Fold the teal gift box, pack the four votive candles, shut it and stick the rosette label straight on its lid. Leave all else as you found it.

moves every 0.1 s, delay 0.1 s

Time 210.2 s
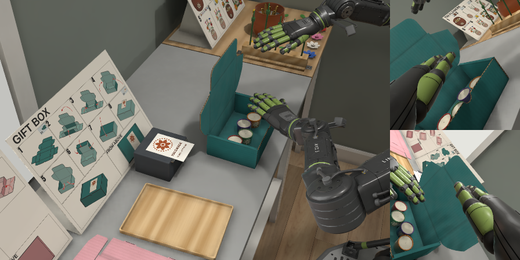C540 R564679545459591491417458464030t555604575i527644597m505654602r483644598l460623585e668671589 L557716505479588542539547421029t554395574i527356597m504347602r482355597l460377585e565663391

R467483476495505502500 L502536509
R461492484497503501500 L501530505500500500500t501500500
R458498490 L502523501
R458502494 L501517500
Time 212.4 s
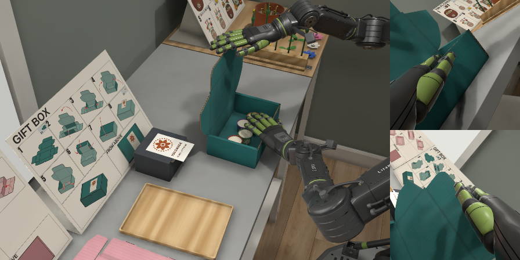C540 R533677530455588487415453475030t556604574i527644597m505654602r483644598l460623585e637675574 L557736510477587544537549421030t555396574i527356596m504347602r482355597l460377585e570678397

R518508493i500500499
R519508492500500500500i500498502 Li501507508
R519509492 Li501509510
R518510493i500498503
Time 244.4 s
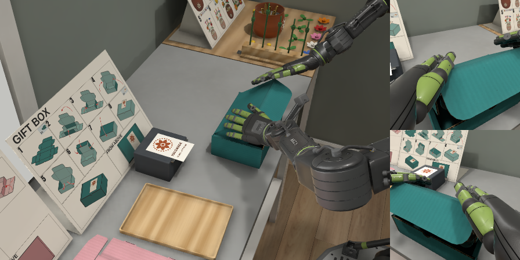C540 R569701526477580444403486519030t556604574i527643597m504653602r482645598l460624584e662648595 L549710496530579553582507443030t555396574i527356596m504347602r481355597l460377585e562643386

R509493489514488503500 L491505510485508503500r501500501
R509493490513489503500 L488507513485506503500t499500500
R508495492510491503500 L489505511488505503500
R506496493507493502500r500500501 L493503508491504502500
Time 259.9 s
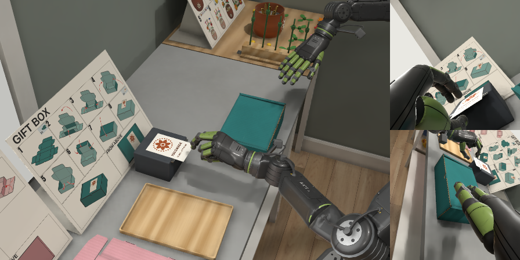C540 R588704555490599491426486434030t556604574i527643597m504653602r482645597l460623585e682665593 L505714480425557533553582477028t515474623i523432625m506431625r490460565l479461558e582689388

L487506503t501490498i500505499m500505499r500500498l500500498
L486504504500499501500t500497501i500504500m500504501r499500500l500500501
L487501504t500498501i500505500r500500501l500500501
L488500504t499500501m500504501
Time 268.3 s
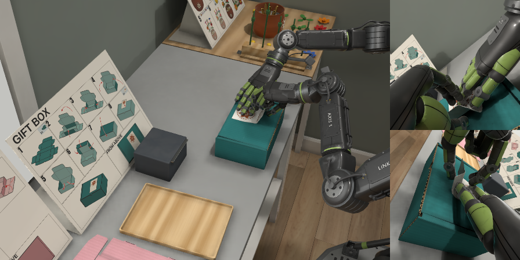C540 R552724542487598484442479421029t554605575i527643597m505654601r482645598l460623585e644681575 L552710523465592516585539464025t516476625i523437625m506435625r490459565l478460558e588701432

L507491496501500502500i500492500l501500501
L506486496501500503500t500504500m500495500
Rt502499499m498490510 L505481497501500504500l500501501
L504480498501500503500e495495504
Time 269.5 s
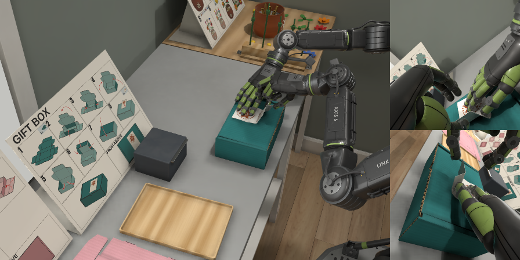C540 R552724542487598484442479421029t555604574i527643597m504654601r482645598l460623585e644681575 L555701521460590517583543465037t515479624i524428625m506427625r490459566l479461560e587700433

Ri500494507 L499499499
hold
hold
Ri500494506r501499502 L500500499
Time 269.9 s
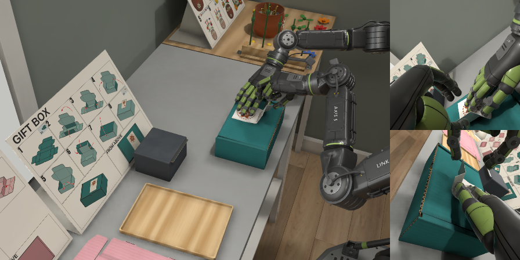C540 R552724542487598484442479421029t554604574i527643597m504654601r482645598l460623585e644681575 L555700521460590517583543465037t515479624i524428625m506427625r490459566l479461560e587700433

Ri500495505m498487513 L499497489500499500500t500501500i500499500m500499500
L496491470500498500500
R504505499i500495506r500496504 L490489457t500502500i500498500m500498500
R504494499 L483491454500499499500t500502500m500498500e491497460
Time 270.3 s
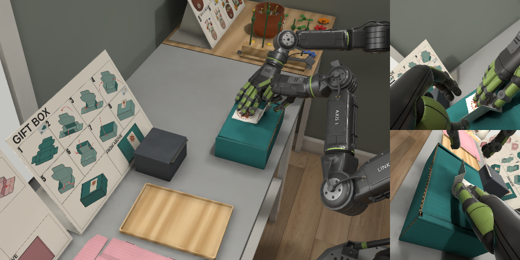C540 R552724542487598484442479421030t555604574i527643597m504654601r483645598l460623585e644681575 L554699516460590517583543466038t515480624i524427625m506427625r490459566l479461560e587700429

R506484499t504499500 L478495455t500503500i500497500m500497500e492494458
R509479498t504498500m500490510r500502498 L475499457e494492455
R515482495t498501500i500501498m501492507r500503496 L473501457t500503500i500497500m500497500e497490453
R523491491501500499500i500503497m502503497 L472500457e499488454
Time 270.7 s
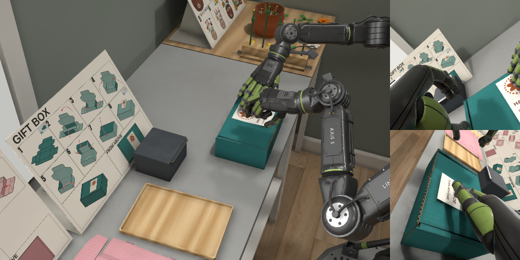C540 R555717541491599488442485420023t560602574i527639603m502642614r482643600l460623585e645678577 L542697494461590516584543467044t515483624i524424625m506423625r490459566l479461560e584698410

R525503490498500501500t496502500i500504495m502508492r500501498 L472500457t500503500i500498500m500498500e501485455
R520513491496500503500i500503496m501509491 L472501458e502483456
R513518494495500503500i500500499m500508492 L478501467m500499500e502485467
R507518496495500503500t501500500i500499500 L490500484
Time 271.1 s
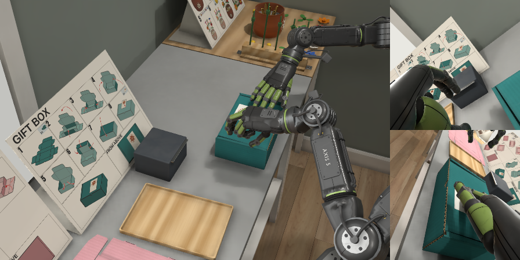C540 R564720538488598485442481421026t556604574i527641600m504649606r482644597l460623585e654680580 L530698476460590516584543467049t515485624i524421625m506421625r490459566l479461560e584692390

R504518498496500503500i500503496
R503518498496500503500 L501499501
R502515499497500502500i501504495
Rt499500500m500499501r500499501
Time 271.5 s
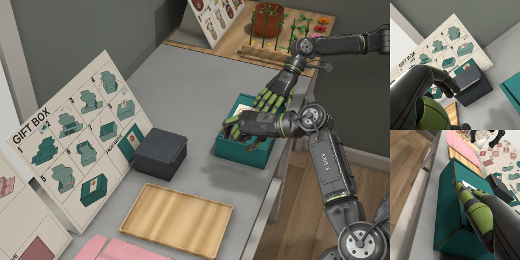C540 R565726537483596478443473423030t557604574i526642599m504655600r482645597l460623585e658685579 L528698474460590516584543467050t515486624i524421625m506421625r490459566l479461560e584690386

Ri501501498m501498502r500499502
Rm501497503r500499502
Ri501500499m501496505
R502497499505499496500i501497502r500497503
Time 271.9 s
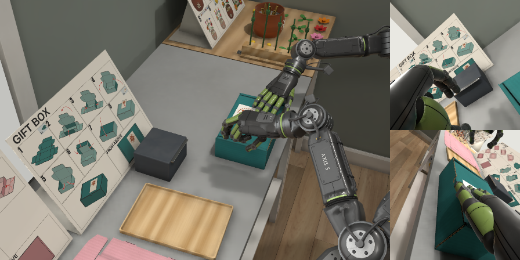C540 R565727537481595476443469424031t556604574i526644596m504656598r482647595l460623585e659686578 L528698474460590516584543467050t515486624i524421625m506421625r490459566l479461560e584690386

R503483500508500494500i501500498e491483509
R505472504510500493500i501500497m500495505r500497503
R508465510509500494500i501502495m500498503r500500501
R516467519506500495500i500501498m500501499r500501499
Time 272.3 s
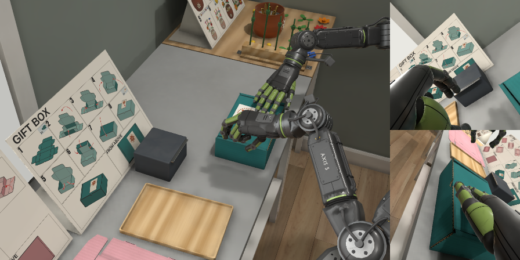C540 R566719538488598485442481421028t556604574i527643597m505651604r482643599l460623585e657680581 L528698474460590516584543467050t515486624i524421625m506421625r490459566l479461560e584690386

R525473530i499500501m500502498
R531477537
R532479539i500500501m500499500 L501499500
R532479539
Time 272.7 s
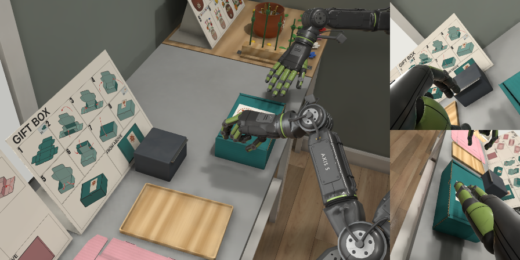C540 R577708552491599489441486420028t556604574i526643597m505651605r482644598l460623585e665672588 L529698474460590516584543467050t515486624i524421625m506421625r490459566l479461560e584690386

R531479538
R524483529m500505494
R512492513
Ri500500499
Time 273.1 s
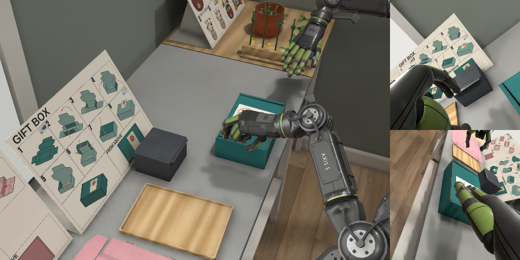C540 R588701565491599489441486420027t556604574i527644597m505648609r482645597l460623585e678665593 L529698474460590516584543467050t515486624i524421625m506421625r490459566l479461560e584690386

hold
Ri499500500
hold
Ri500500501 L501499496t500503500i500497500m500497500
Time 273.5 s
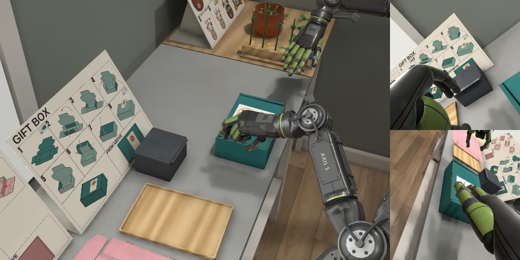C540 R589701566491599489441486420028t556604574i527644596m505650606r482645597l460623585e679664593 L528699474460590516584543467050t515486624i524421625m506421625r490459566l479461560e584690386

L499499480499503499500
L497500463499507498500t500505500i500495500m500495500
Ri500501498 L496501453499509497500
L496500453499509497500t500505500i500495500m500495500
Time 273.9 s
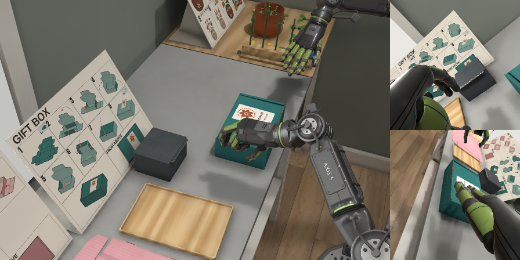C540 R589701566491599489441486420028t556604574i527644597m505650606r482645597l460623585e679664593 L527699464463591517583541461058t515490624i524417625m506416625r490459566l479461560e586684376

L496499454498509497500
Ri500501498 L496500455498508497500t500505500i500495500m500496500
Ri500501498 L495500455499508497500i500496500m500496500
L496499458499508498500
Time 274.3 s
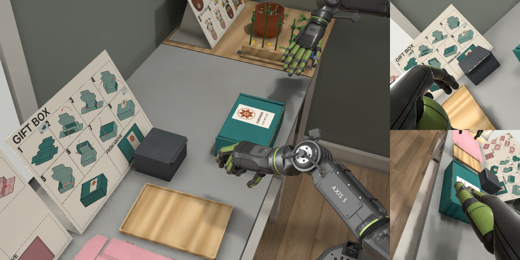C540 R589701566491599489441486420027t556604574i526642599m505650606r482645597l460623585e679665593 L525700443470593519578536449068t515495624i524412625m506412625r490459566l479461560e594663355

L498498474499505499500m500499500
L500498491500502499500
hold
hold
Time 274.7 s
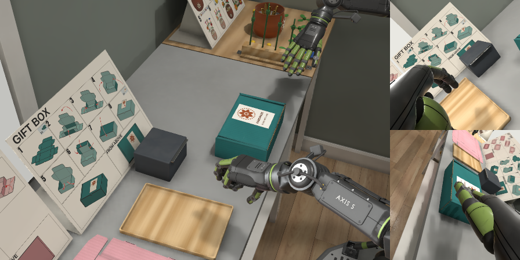C540 R589701566492599489441486420027t556604574i526641600m505650606r482645597l460623585e678665593 L524700434473594521575534444072t515496624i524410625m506410625r490459566l479461560e597645349

Rm500499500
Rm500503496
L502499501
R501499500 L503499501
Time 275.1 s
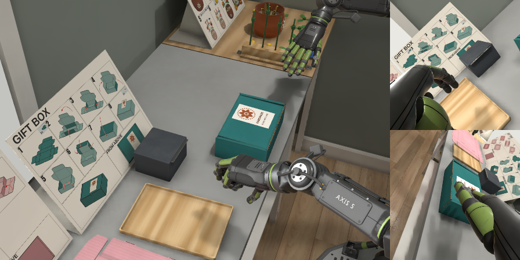C540 R589701566491599489441486420026t556604574i526641600m505649608r482645597l460623585e678665593 L524700434473594520576534444072t515496624i524410625m506410625r490459566l479461560e597645349

hold
hold
hold
hold
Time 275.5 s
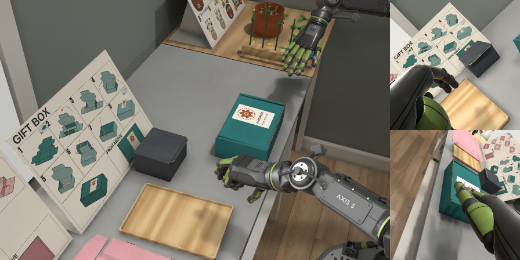C540 R589701566492599489441486420026t556604574i526641600m505650606r482645597l460623585e678665593 L525700435473594520576534444072t515496624i524410625m506410625r490459566l479461560e597645349

hold
hold
hold
hold
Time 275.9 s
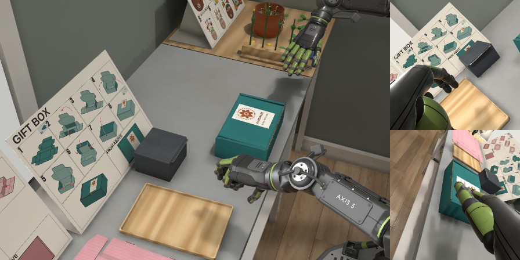C540 R589701566492599489441486420026t556604574i526641600m505650606r482645597l460623585e678665593 L525700435473594520576534444072t515496624i524410625m506410625r490459566l479461560e597645349

hold
hold
hold
hold
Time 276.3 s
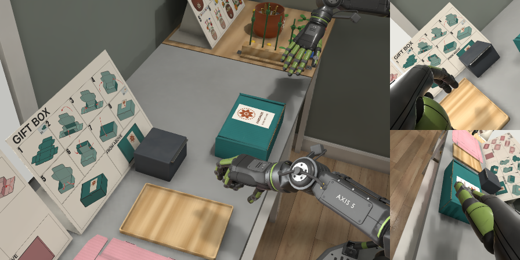C540 R589701566492599489441486420026t556604574i526641600m505650606r482645597l460623585e678665593 L525700435473594520576534444072t515496624i524410625m506410625r490459566l479461560e597645349

done
